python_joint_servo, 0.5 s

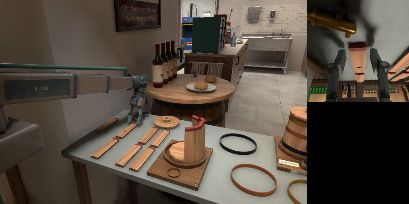R joints 11 78 153 153 -4 -103 -10, 691 -137 30, -42 0 -91, -1 -100 0, 48. Torso joints 702. Base. Camera -225 -718 557, 84 42 -36, 44 -90 -2
arm.servo_j([0.185, 1.366, 0.153, 0.153, -0.076, -1.797, -0.179])
arm.gripper.move(0.048)
torso.move(0.702)
base.move(0.000, 0.000, 0.000)

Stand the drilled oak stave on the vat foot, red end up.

arm.servo_j([0.184, 1.357, 0.154, 0.154, -0.079, -1.786, -0.186])
arm.gripper.move(0.034)
